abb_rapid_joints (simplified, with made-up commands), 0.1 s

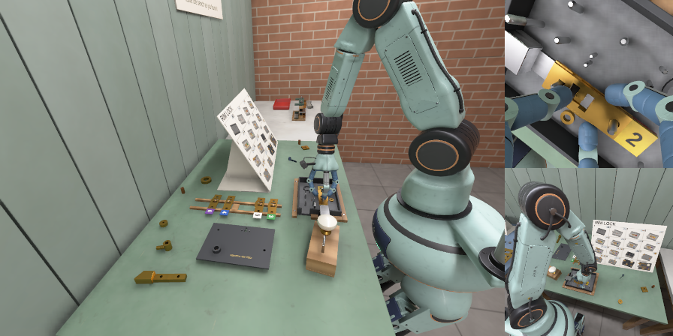R joints 35 20 140 38 32 15, 231 -105 23, -2 32 -95, 5 -95 -32, 34, tips 0 -25 146, 23 11 146, -21 11 146. Torso joints 274. Base. Camera 317 599 524, 21 -85 -49, -98 -21 -6
MoveAbsJ [35.5,19.9,139.8,38.4,31.6,15.3], v10, fine, tool0;
g_MoveTo 33.8;
Set_thumb [0.0,-25.1,145.7];
Set_index [22.8,11.4,145.9];
Set_middle [-21.2,11.5,145.8];
Set_torso [274.2];
Set_base [0.0,0.0,0.0];

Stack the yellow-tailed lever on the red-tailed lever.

MoveAbsJ [35.5,20.1,139.8,38.6,31.5,15.1], v10, fine, tool0;
g_MoveTo 46.6;
Set_thumb [0.0,-30.2,147.2];
Set_index [25.9,16.6,146.9];
Set_middle [-26.7,16.9,146.8];
Set_base [-0.2,0.1,0.0];
